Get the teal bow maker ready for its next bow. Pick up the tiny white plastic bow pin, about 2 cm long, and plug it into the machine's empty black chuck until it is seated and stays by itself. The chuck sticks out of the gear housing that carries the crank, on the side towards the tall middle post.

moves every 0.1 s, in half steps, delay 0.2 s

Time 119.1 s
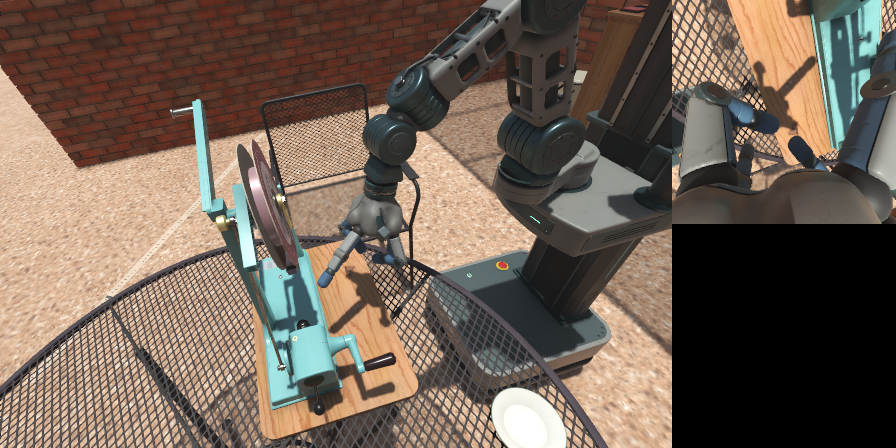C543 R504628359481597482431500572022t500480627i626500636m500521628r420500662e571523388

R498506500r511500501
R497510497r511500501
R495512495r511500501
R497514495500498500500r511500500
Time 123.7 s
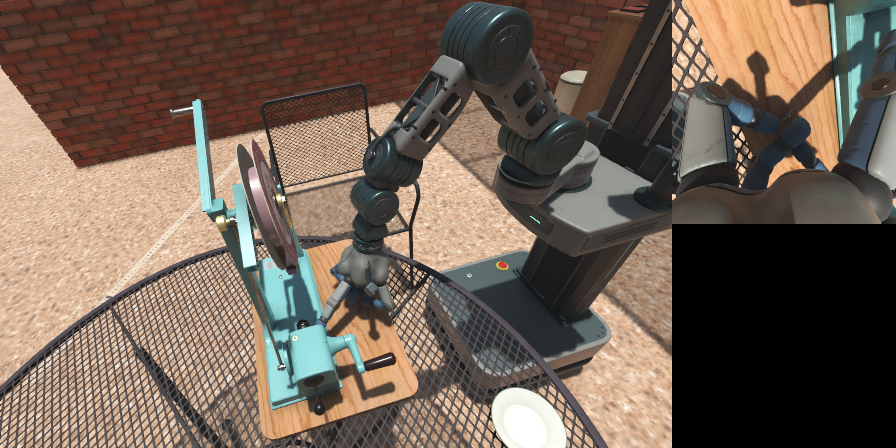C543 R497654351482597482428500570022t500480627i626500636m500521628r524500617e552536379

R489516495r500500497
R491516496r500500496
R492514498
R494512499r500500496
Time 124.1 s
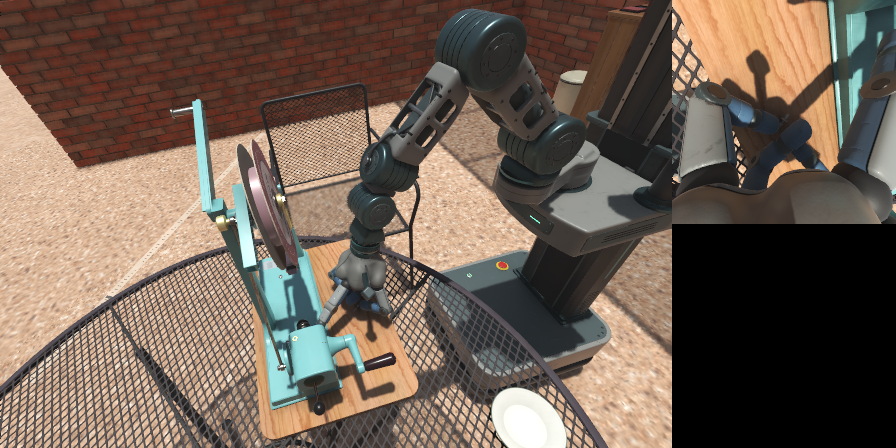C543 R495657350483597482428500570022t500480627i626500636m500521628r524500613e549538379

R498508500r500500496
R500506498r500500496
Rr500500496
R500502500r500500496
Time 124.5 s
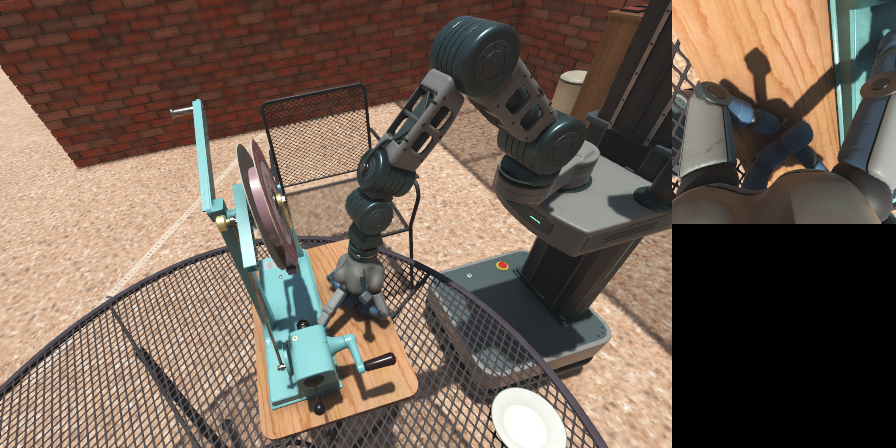C543 R494659350482597482428500570022t500480627i626500636m500521628r524500609e548539378

Rr500500496
Rr500500496
Rr500500496
Rr500500496
Rm500497501
Rr499500497
Rr499500497
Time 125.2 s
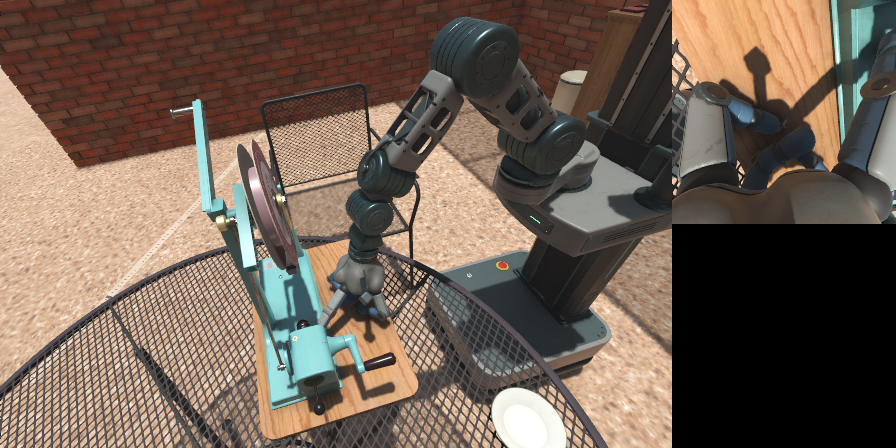C543 R494659350482597482428500570020t500480627i626500636m500519627r524500601e548540378

hold
Rr500500499
hold
hold
Rm500500501
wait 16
R500498500
R500494500
R500490500
R500486500
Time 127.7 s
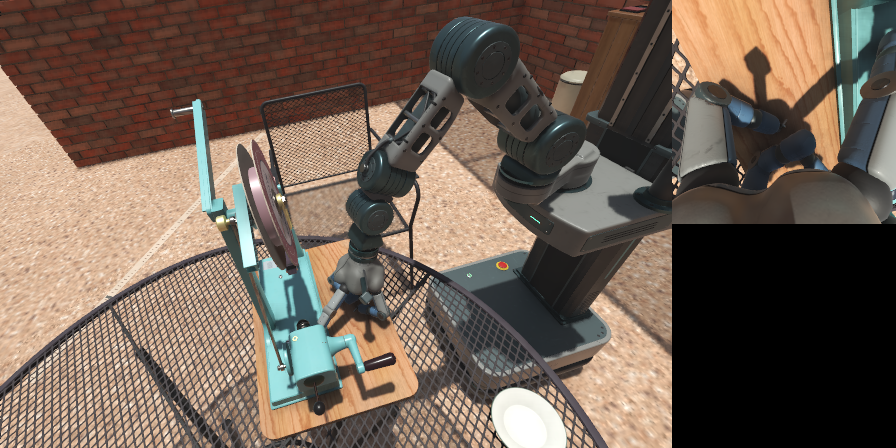C543 R494659350482597482428500570018t500480627i626500636m500517628r523500598e548539378

R500482500
R500480500
R500480500
R500482500
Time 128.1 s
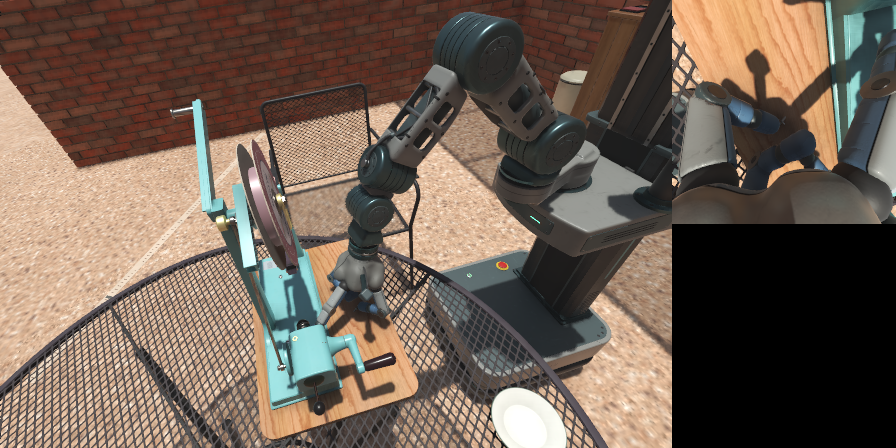C543 R495655350482597482428500570018t500480627i626500636m500517628r523500598e550537379

R498486500
R500490500
R500494500
hold
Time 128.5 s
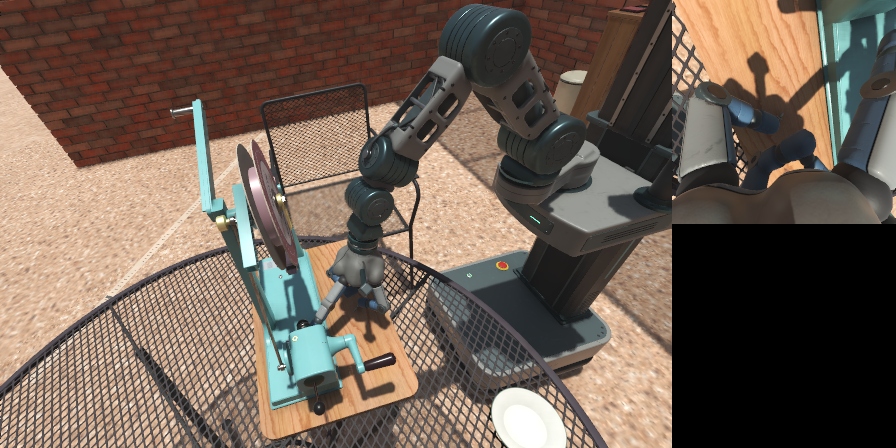C543 R494652350482597482428500570018t500480627i626500636m500517628r523500598e551536379

hold
hold
R500508500
R500516500
R500522500
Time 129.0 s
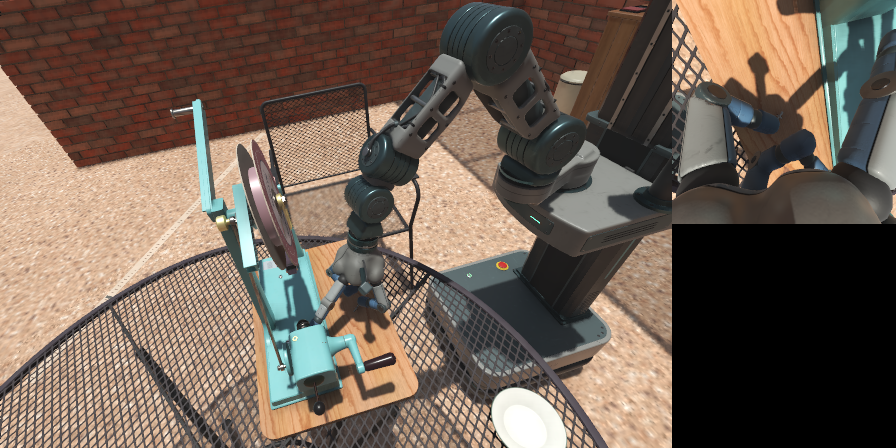C543 R495652350482597482428500570018t500480627i626500636m500517628r523500598e551536379

R500524502
R500520502
R500516500
R500510500
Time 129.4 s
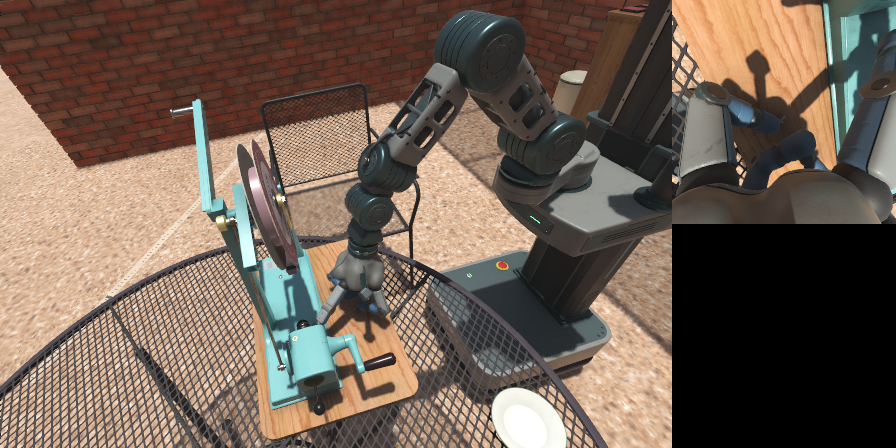C543 R494657350482597482428500570018t500480627i626500636m500517628r523500598e549538379

R500508500
R500504500
hold
hold
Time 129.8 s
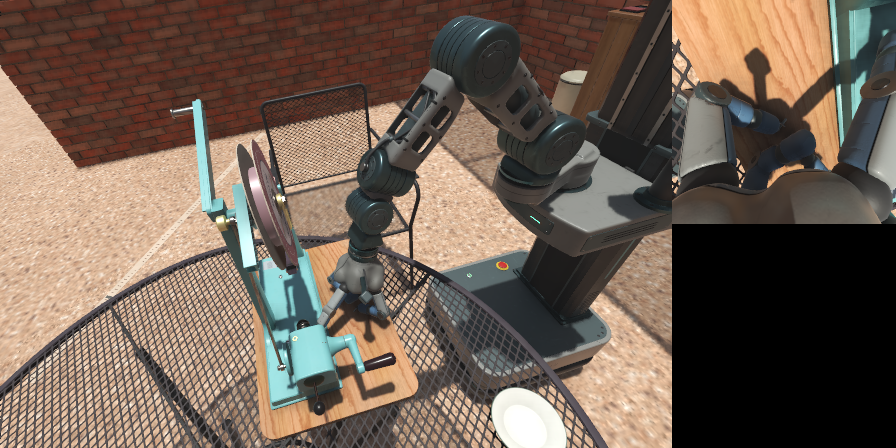C543 R494659350482597482428500570018t500480627i626500636m500517628r523500598e548539378

Rm500497501
hold
Rm500496501
Rm500496501
hold
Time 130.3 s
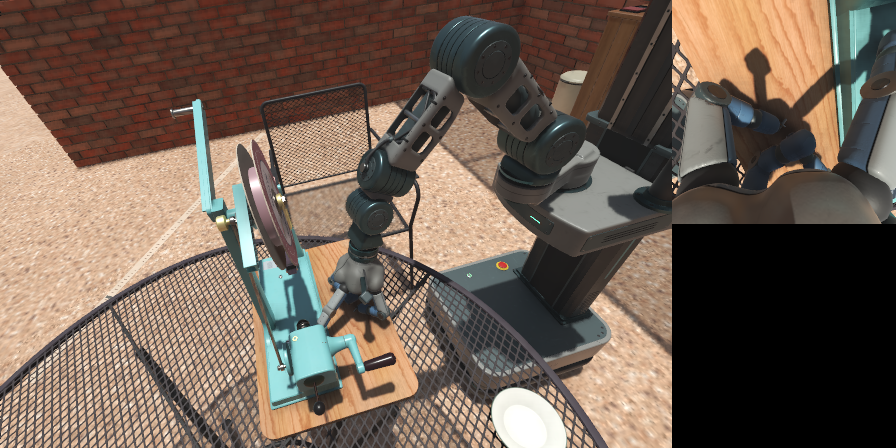C543 R494659350482597482428500570015t500480627i626500636m500514629r523500598e548539378

Rm500496501
Rm500496501
Rm500496501
Rm500496501
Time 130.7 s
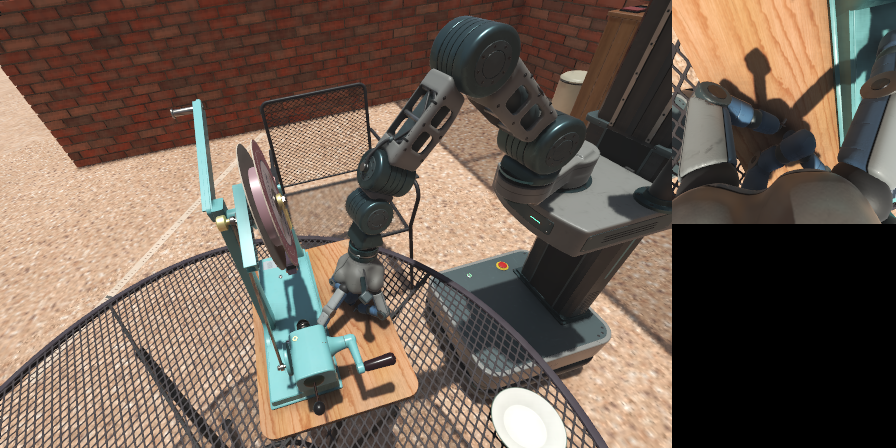C543 R494658350482597482428500570010t500480627i626500636m500509630r523500598e548539378

Rm500496500
Rm500496500
Rm500496500
Rm500496500
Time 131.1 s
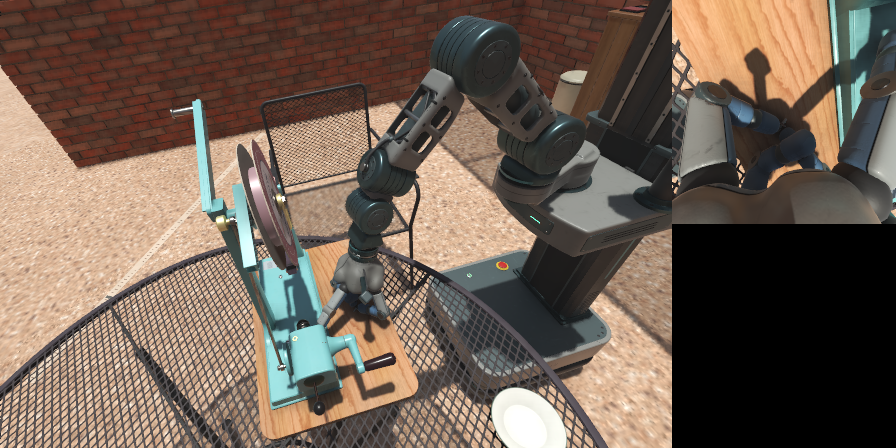C543 R494659350482597482428500570006t500480627i626500636m500505630r523500598e548539378

R500502500m500496500
Rm500496500
R500502500m500496500
Rm500496500
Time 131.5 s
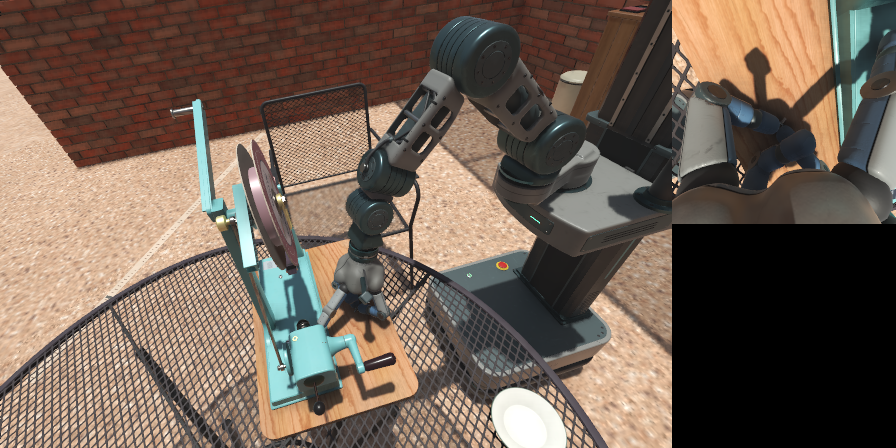C543 R494659350482597482428500570000t500480627i626500636m500499629r523500598e548539378

Rm500496499
Rm500496499
hold
hold
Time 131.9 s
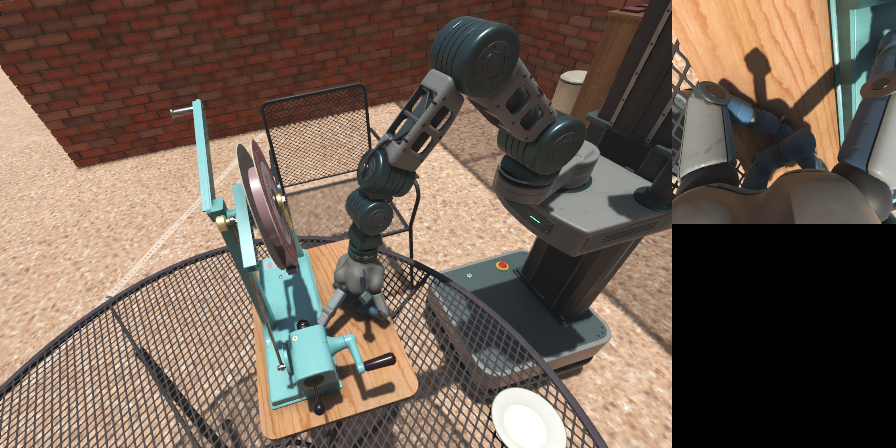C543 R494659350482597482428500570000t500478628i626500636m500497630r523500598e548539378

hold
Rt500502499
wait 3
R500500500
R500496500
R500492500m500498498
R500486500
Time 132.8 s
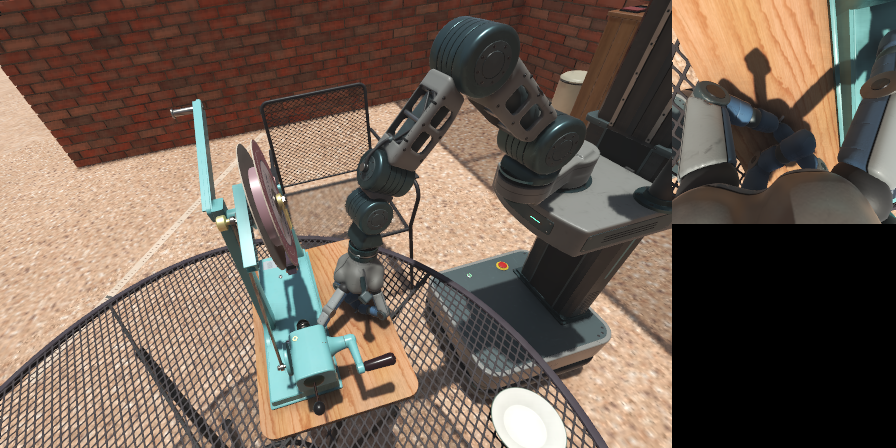C543 R494658350482597482428500570000t500479628i626500636m500496630r523500598e548539378

R500482500
R500482500
R500482500
R500482500
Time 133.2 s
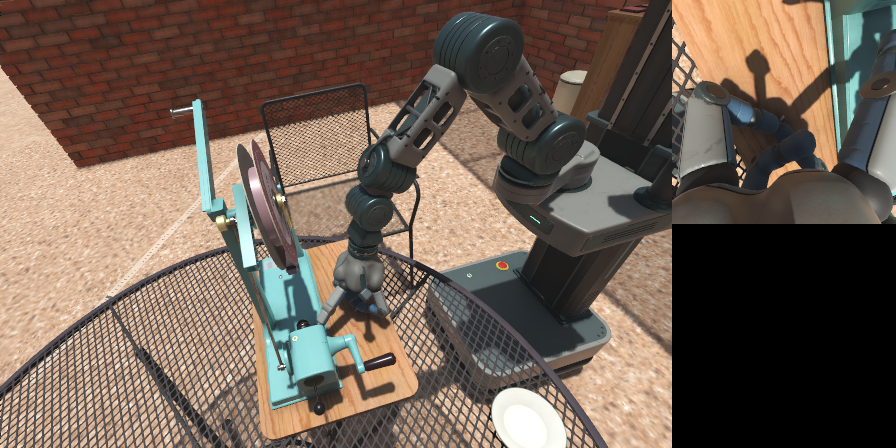C543 R494655350482597482428500570000t500479628i626500636m500496630r523500598e550537379

R500484500
R500488500
hold
hold
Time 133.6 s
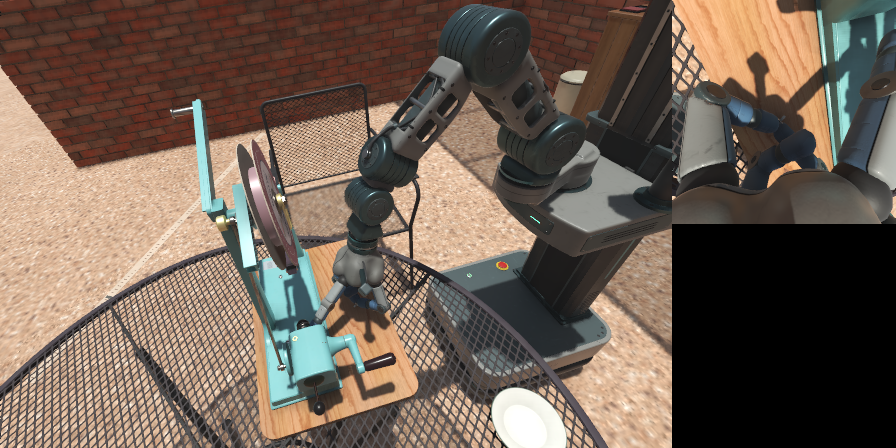C543 R494652350482597482428500570000t500479628i626500636m500496630r523500598e551536379

R500500500
hold
R500498500500500502500
R501492502501496504500
R504486507502490509500
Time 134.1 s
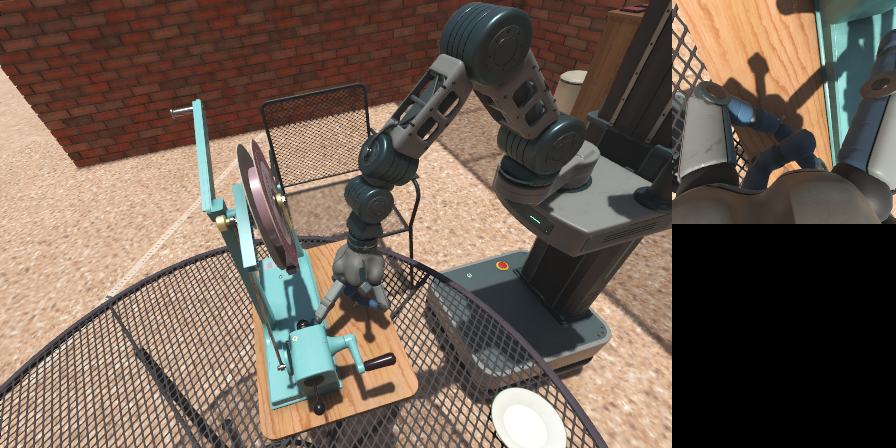C543 R494652350482597481428500570000t500479628i626500636m500496630r523500598e552535379

R508476510503484513500
R507470512504478517500
R505466512503474521500
R504468509503474521500
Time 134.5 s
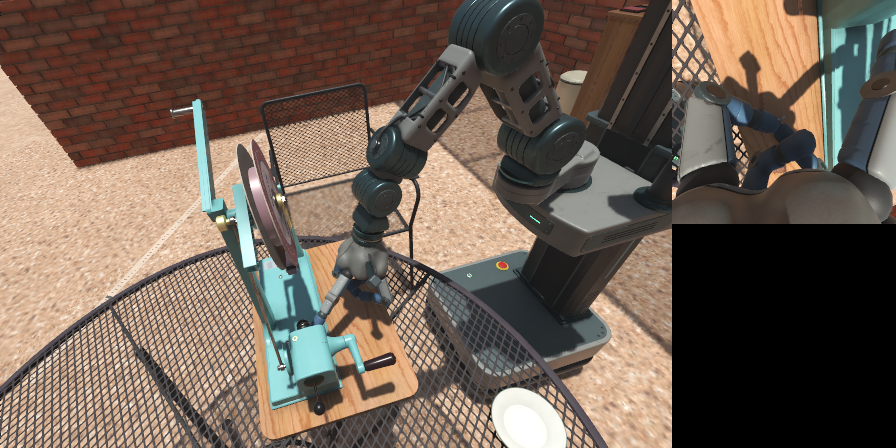C543 R496646352474595481420490559000t500479628i626500636m500496630r524500598e557531381

R501470506505474522500
R497472503505472522500
R496472501505472522500
R492474500503474521500
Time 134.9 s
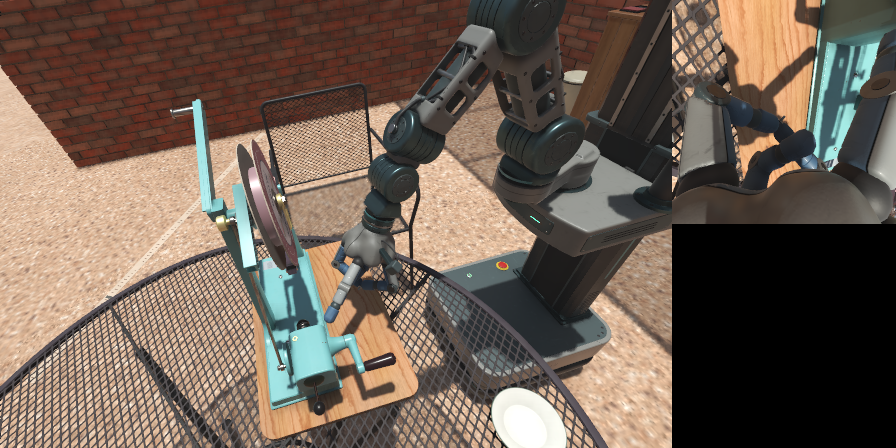C543 R495639353463590477413474541000t500479628i626500636m500496630r524500598e563527384

R489478495503474521500
R487480493503474521500
R484480490503472523500
R482484487505472524500
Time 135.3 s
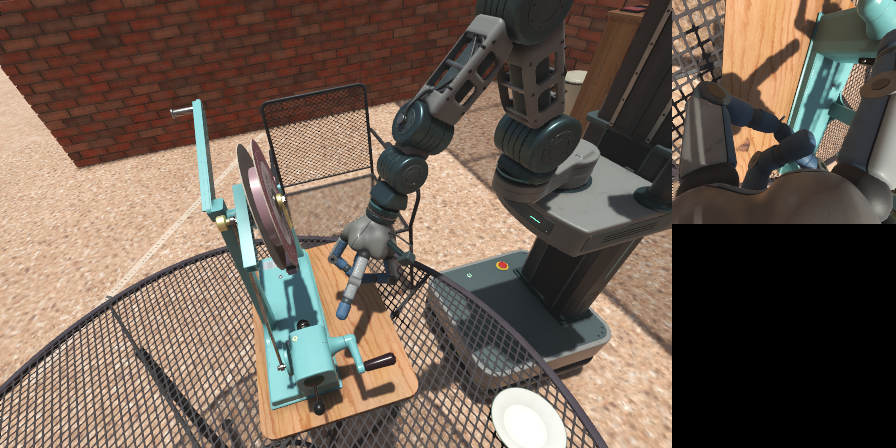C543 R492634352454584471412459523000t500479628i626500636m500496630r524500598e566525387

R479486485505474524500
R476488482503474521500
R472490481503474521500
R470492478503472521500
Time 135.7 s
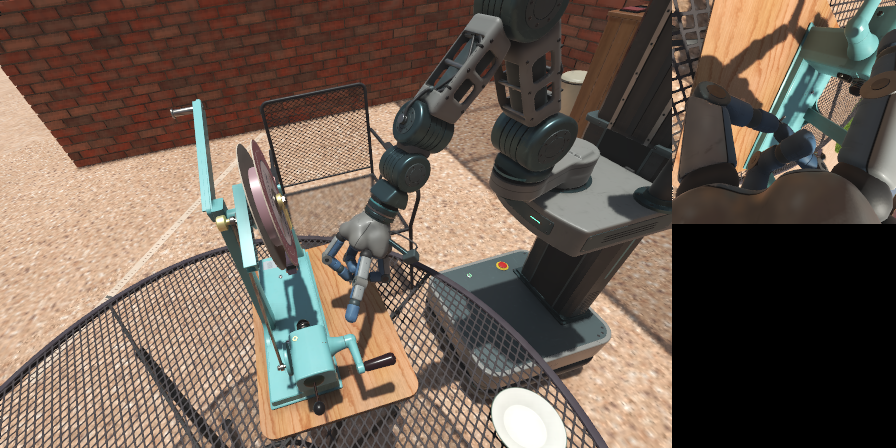C543 R488632348448578465416446507000t500479628i626500636m500496630r524500598e564525388

R469494474503472523500
R465496473503474523500
R462498470503474521500
R464500471504476519500
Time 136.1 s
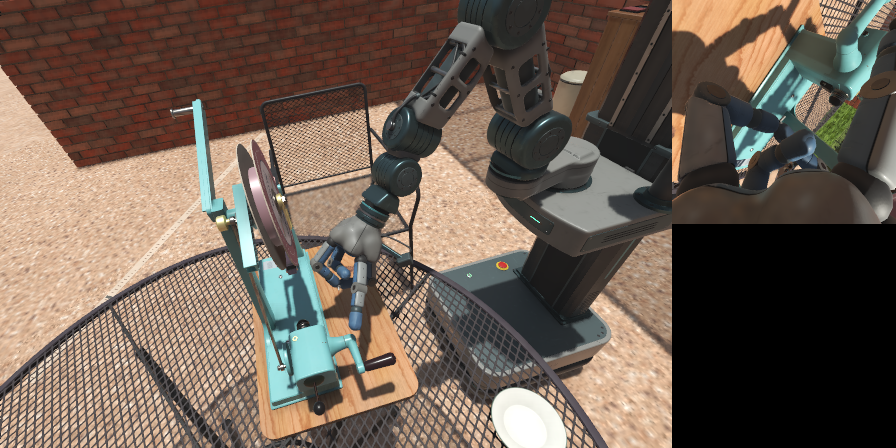C543 R481630343443570456426433489000t500479628i626500636m500496630r524500598e558528389

R471500474502480517500
R480500481501486513500
R490500491
R497500497500498502500
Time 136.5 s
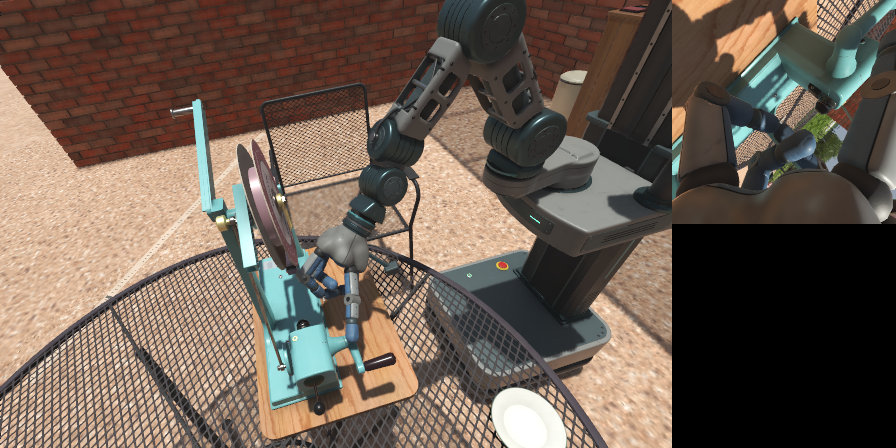C543 R475630337442564449437425477000t500479628i626500636m500496630r524500598e551532389

R500500500
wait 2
R493496494
R485492486
R477490478500498500500
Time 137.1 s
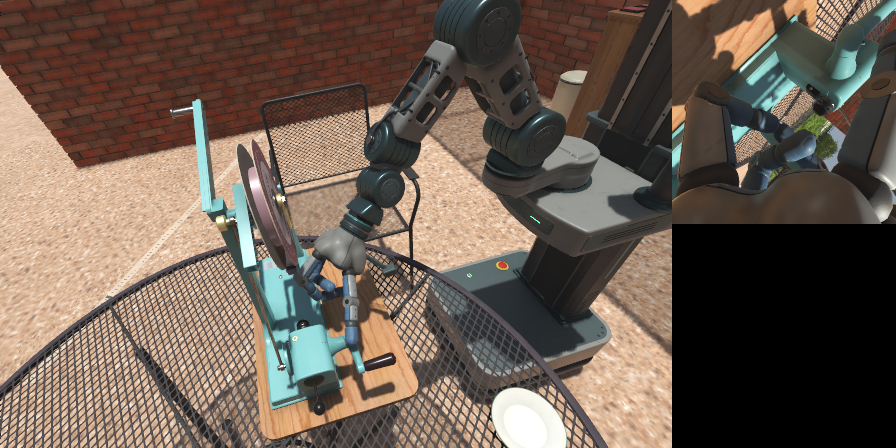C543 R474630337442563448438425477000t500479628i626500636m500496630r524500598e551532389

R472488473
R472486471
R477486470
R485490478
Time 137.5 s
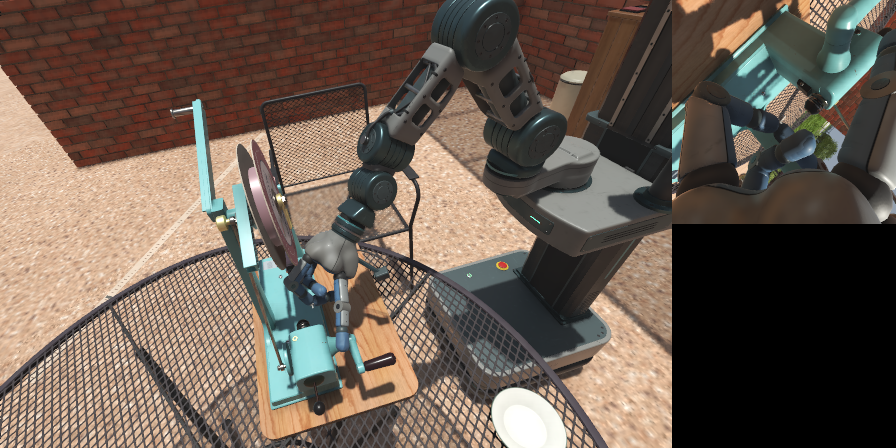C543 R468627331443563448438425476000t500479628i626500636m500496630r524500598e549534387

R494496484
R498498489
R500498492
hold
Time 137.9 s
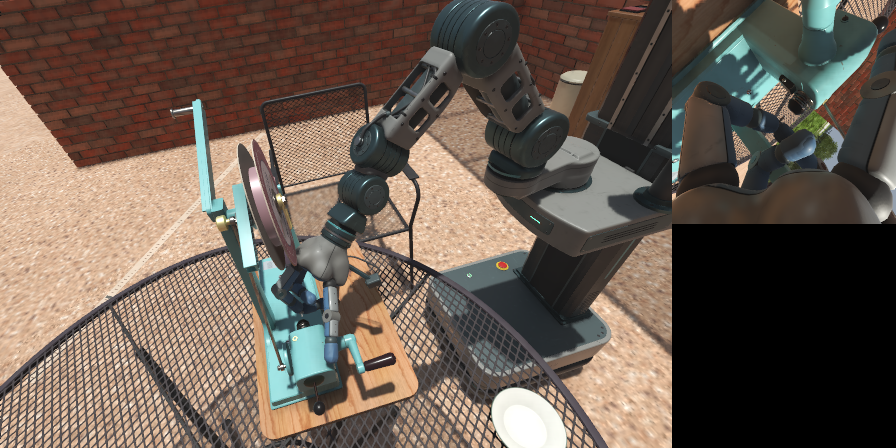C543 R466626328443563448438425476000t500479628i626500636m500496630r524500598e549535384

hold
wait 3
R499500498
hold
hold
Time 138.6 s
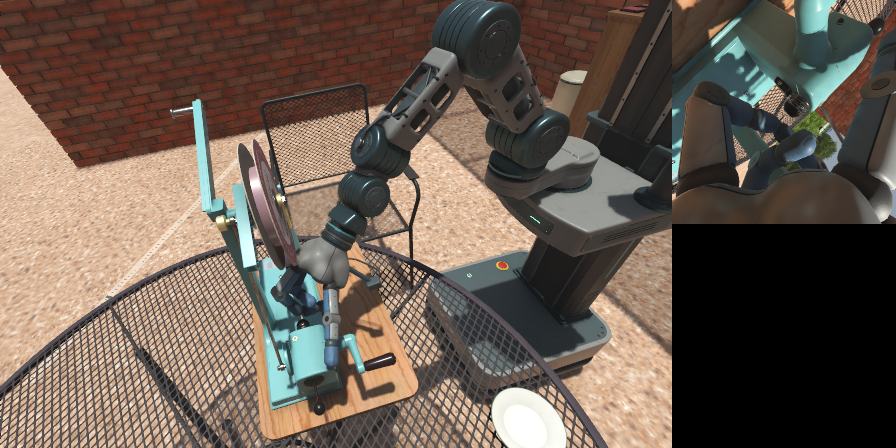C543 R466626327443563448439425477000t500479628i626500636m500496630r524500598e549535384

R500500498
hold
hold
hold
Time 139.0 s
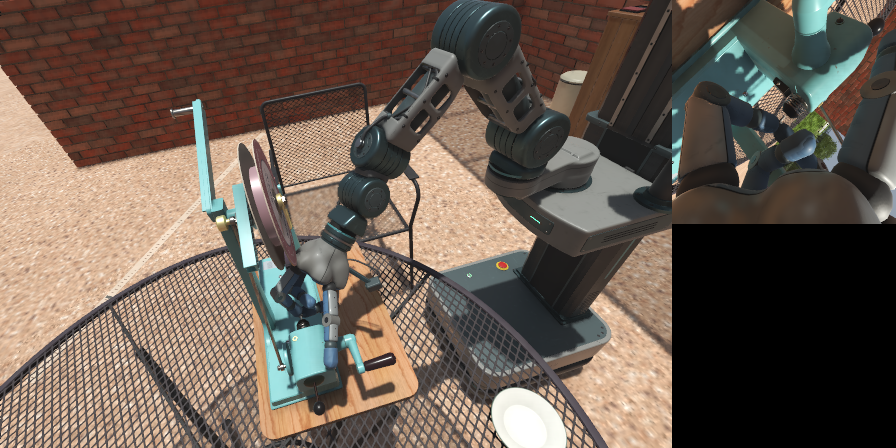C543 R466626326443563448439425476000t500479628i626500636m500496630r524500598e549535384

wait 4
R500500498
hold
hold
R502498499
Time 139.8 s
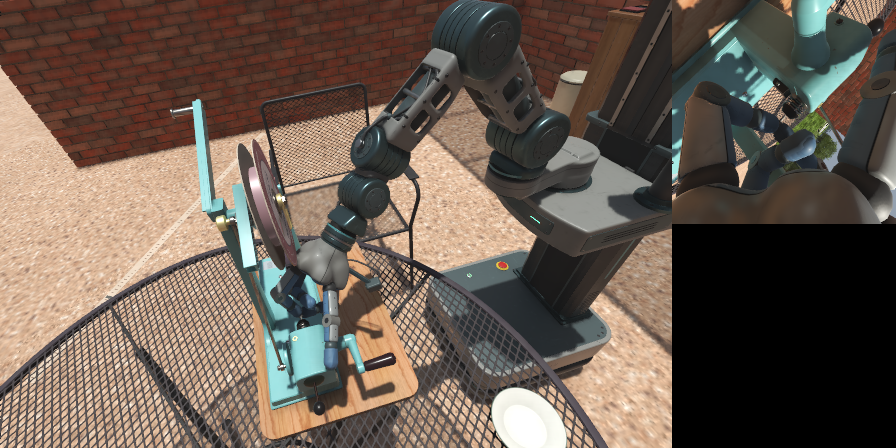C543 R466626326443563448439425476000t500479628i626500636m500496630r524500598e549535384

R503498497
R501500496
hold
R500500498
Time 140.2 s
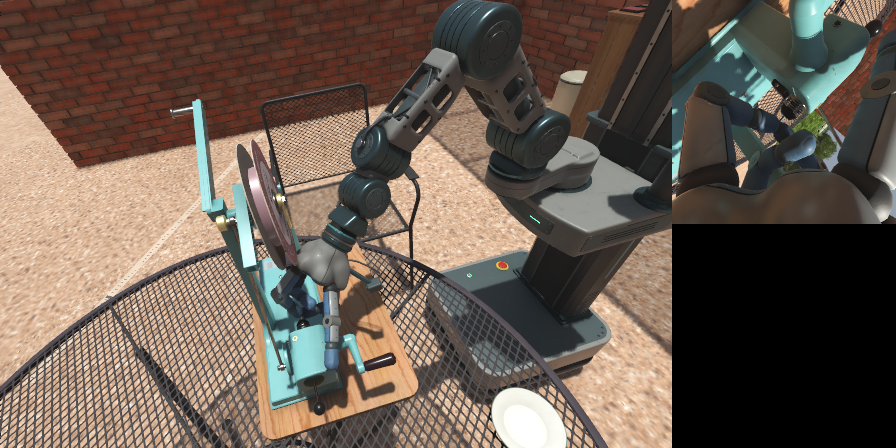C543 R467626326443563448439425476000t500479628i626500636m500496630r524500598e550535383

hold
hold
hold
hold
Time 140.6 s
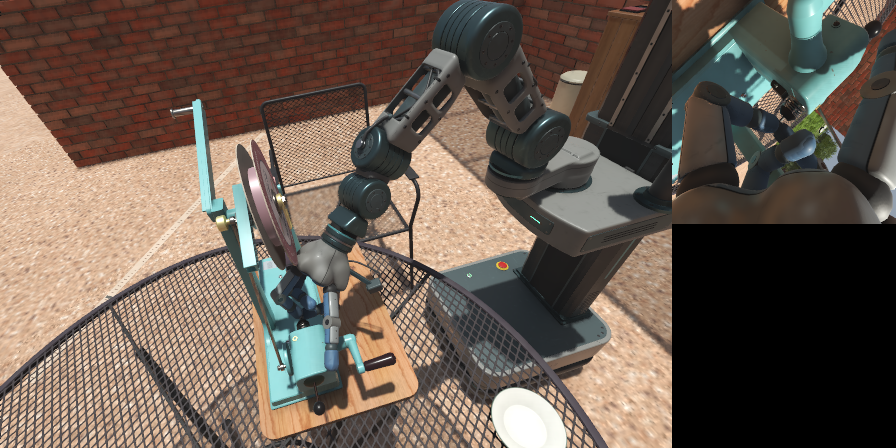C543 R467626325443563448438425476000t500479628i626500636m500496630r524500598e550535383

hold
R500500498
R501500496
R501500494
hold
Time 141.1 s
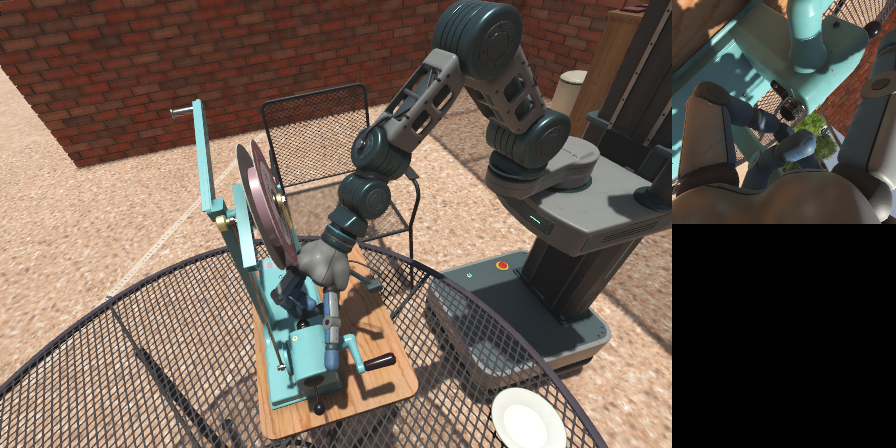C543 R467626325443563448438425476000t500479628i626500636m500496630r524500598e550535383

R501500494
hold
R503500495
R503498495
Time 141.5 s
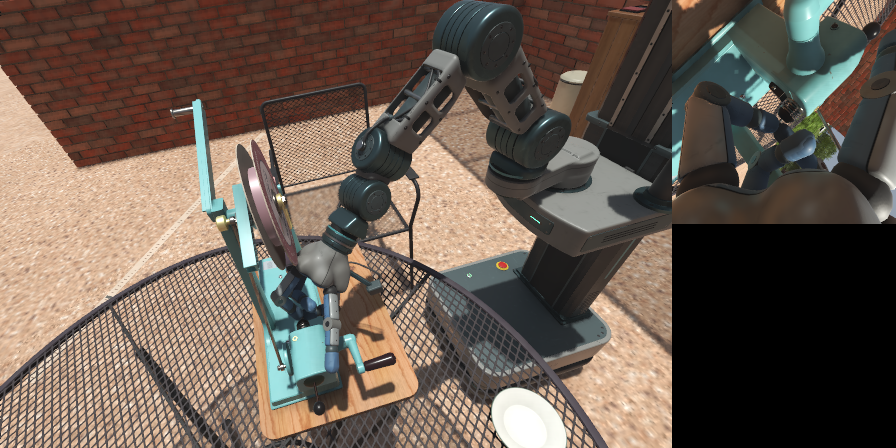C543 R467626325443563448438425476000t500479628i626500636m500496630r524500598e550535383

hold
R501500494
hold
hold
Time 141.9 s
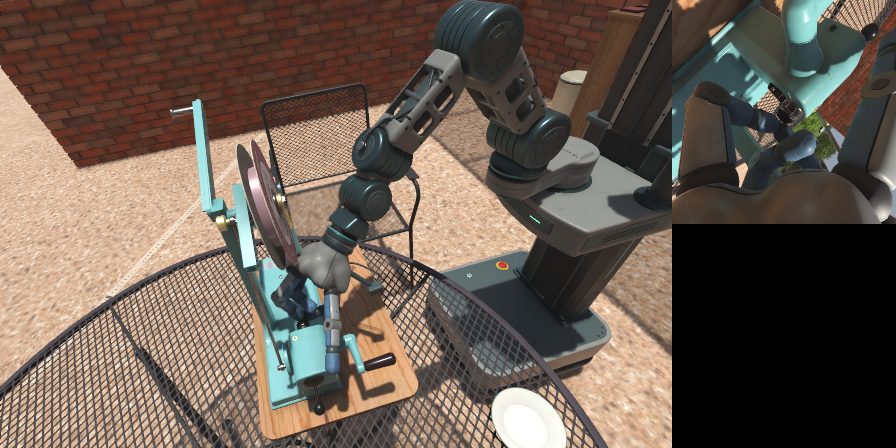C543 R467626324443563448438425476000t500479628i626500636m500496630r524500598e550535382

hold
R500500498m500499499
R502500500
hold
hold
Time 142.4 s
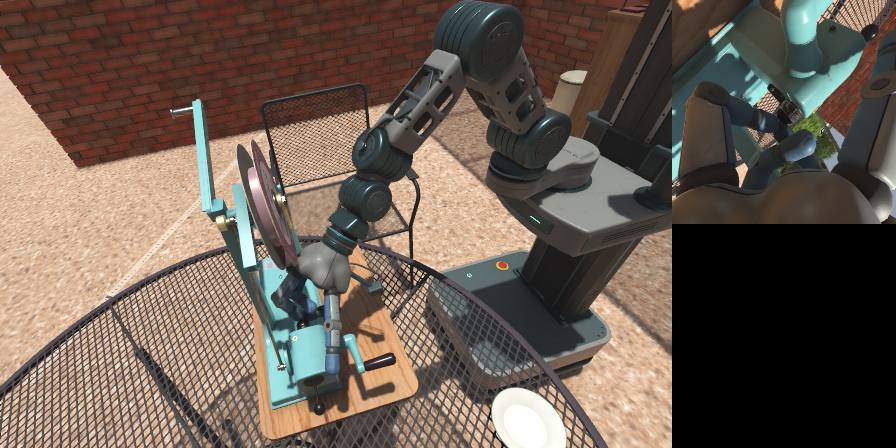C543 R467626324443563448439425476000t500479628i626500636m500497630r524500598e550535382

Rt500499500m500501501
Rt500499500
Rt500501500
R500500498t500501500i501500499m500501501
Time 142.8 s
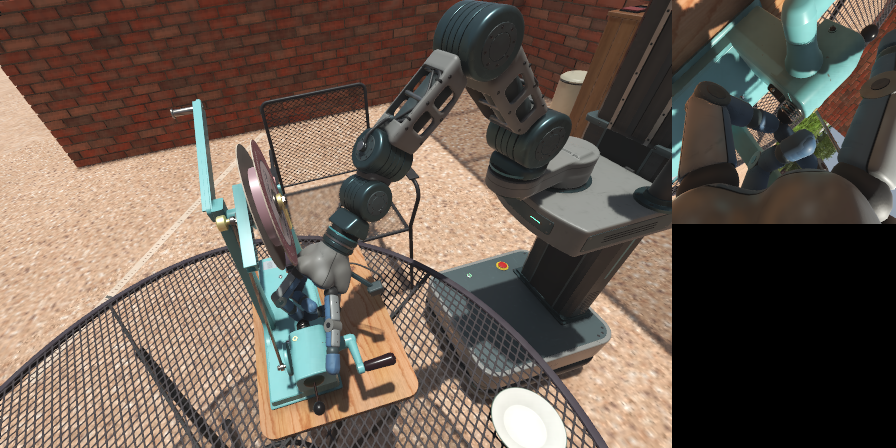C543 R467626324443563448438425476000t500478628i626500636m500497630r524500598e550535382

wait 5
R500500500
hold
hold
Rm500501501
hold
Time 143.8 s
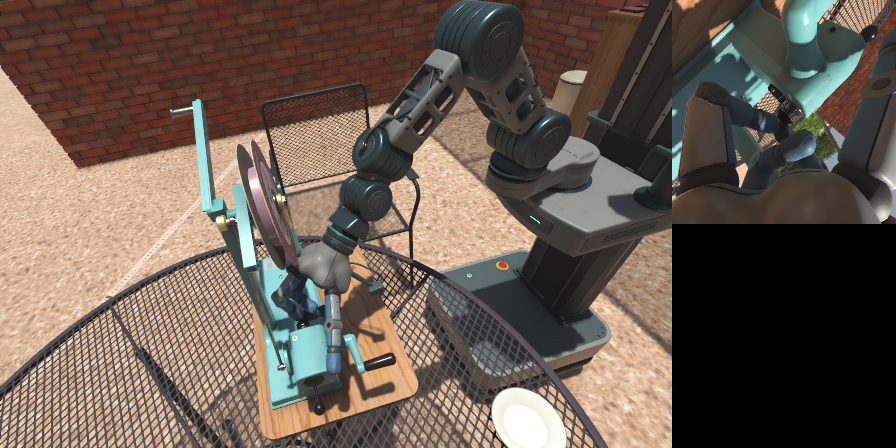C543 R467626324443563448438425476000t500479628i627500635m500497630r524500598e550535382

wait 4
R500502500
R501502504
R501502506m500501501
R498502510m500501501
R497502512m500501501
R497500514
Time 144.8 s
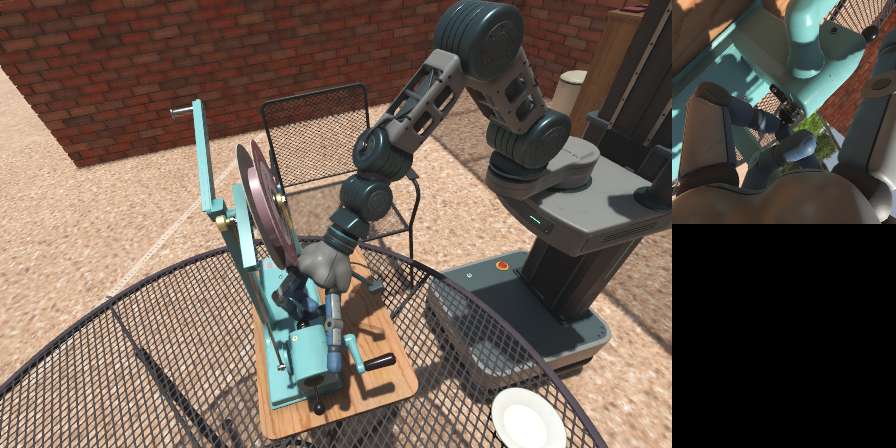C543 R467626325443563448439425476000t500479628i627500635m500498631r524500598e550535383

R497498514m500501501
R496498509m500501501
R497500505
Rm500501501
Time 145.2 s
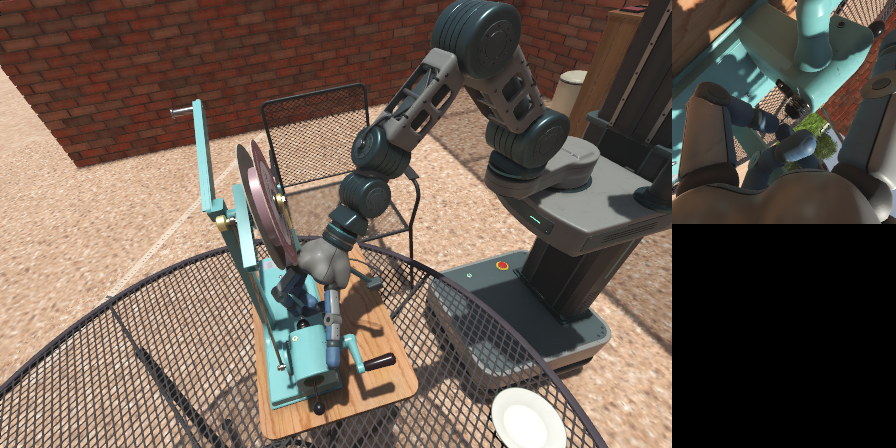C543 R467626327443563448438425476001t500479628i627500635m500499632r524500598e549535385

R500500502m500501501
Rm500501501
Rm500501501
Rm500499500
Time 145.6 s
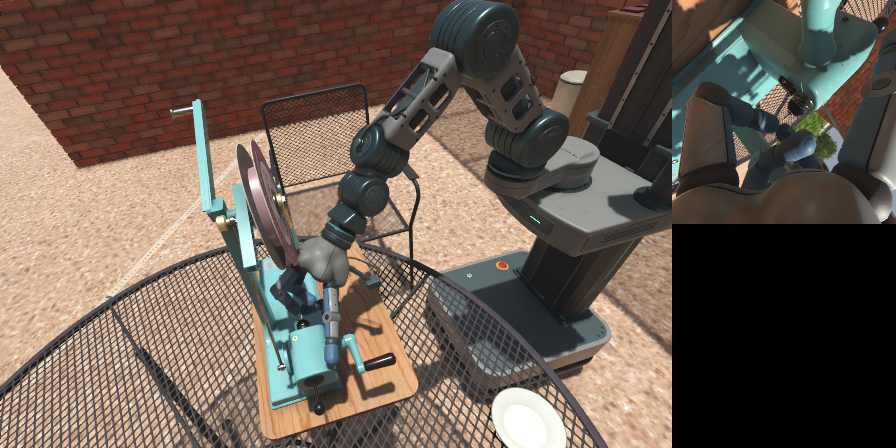C543 R466627328443563448438425476002t500479628i627500635m500500633r524500598e549535385

Rm500499499
hold
Rm500499499
Rm500499499
Rm500499499
Rm500499499
Rm500499499
Rm500499499
Rm500499499
Rm500499499
Rm500499499
Rm500499499
Ri499500501m500494493
hold
R498500500m500494494
R496500499m500495494
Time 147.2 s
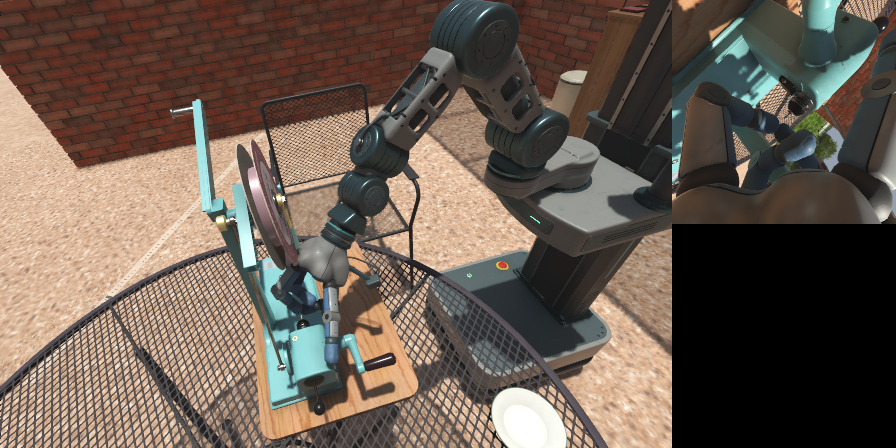C543 R466627328443563448438425476000t500479628i627500635m500495628r524500598e549535385

R496500499
R496500501m500495494
R496500501
R496500501
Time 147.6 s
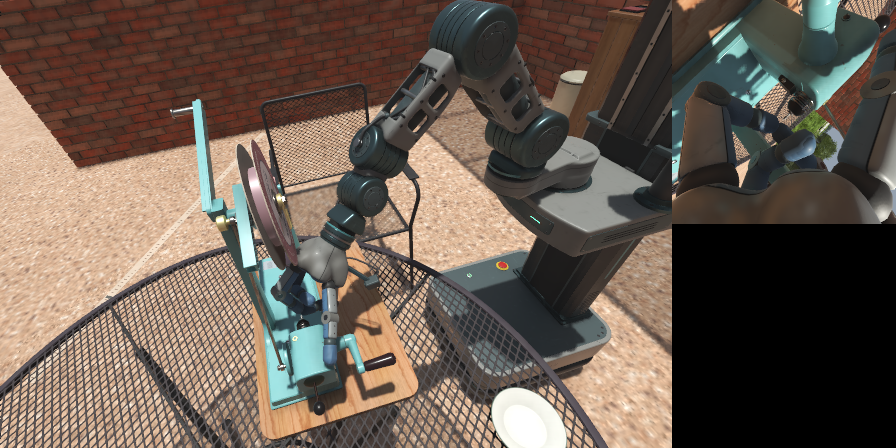C543 R466627328443563448439425476000t500479628i626500636m500494627r524500598e549535385

R496500499
hold
hold
hold
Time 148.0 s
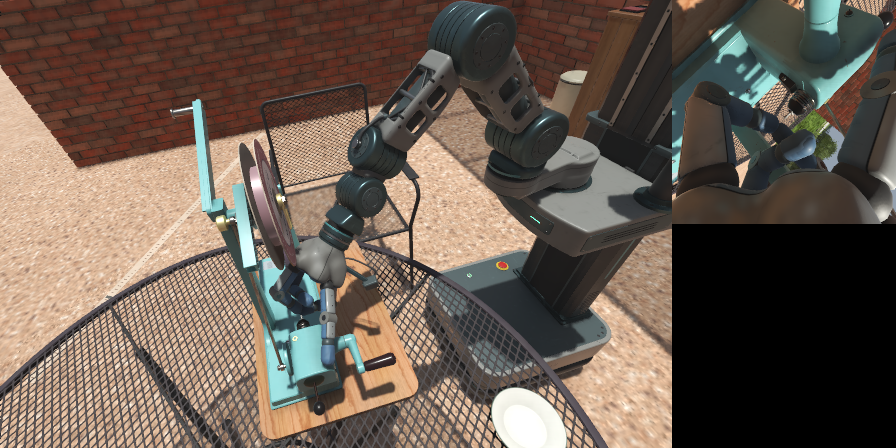C543 R465627328442563448439425477000t500479628i626500636m500494627r524500598e548536385

R500500498
R499500494
R502500492
R502500492
R501500494
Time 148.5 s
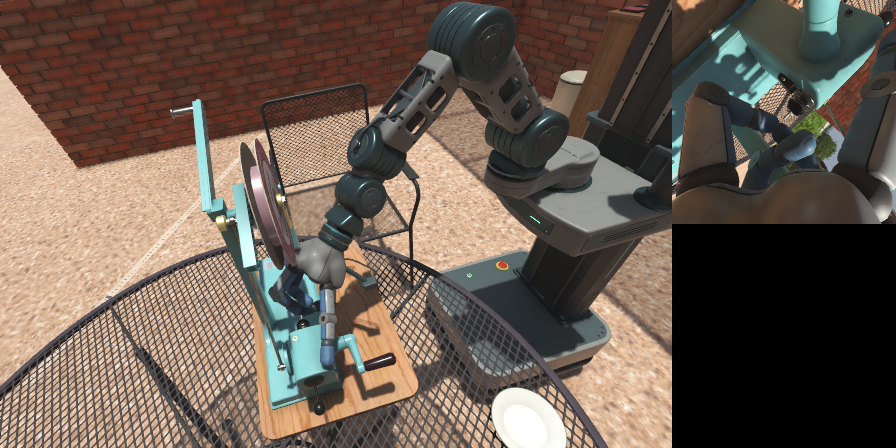C543 R465627327442563448439425477000t500479628i626500636m500494627r524500598e548536384

R501502494
hold
R501500494
R501500494m500495495
